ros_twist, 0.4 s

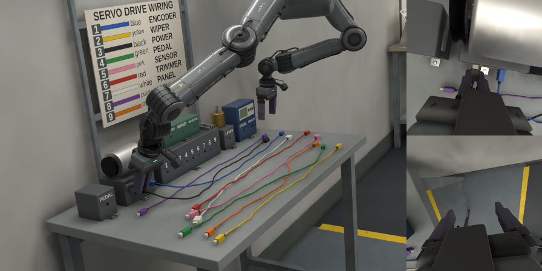R 221 -238 847, 9 -2 -100, -29 -96 -1, 94. L 439 667 872, 40 -14 -91, -32 -95 0, 17. Base. Camera -197 2014 1411, 29 -92 -27, -96 -27 -11

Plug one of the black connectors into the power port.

right_twist: {linear: {x: 0.000, y: 0.000, z: 0.000}, angular: {x: 0.00, y: 0.00, z: 0.00}}
right_gripper: {position: 0.094}
left_twist: {linear: {x: 0.019, y: -0.007, z: 0.004}, angular: {x: 0.00, y: 0.00, z: 0.00}}
left_gripper: {position: 0.000}
cmd_vel: {linear: {x: 0.000, y: 0.000}, angular: {z: 0.002}}
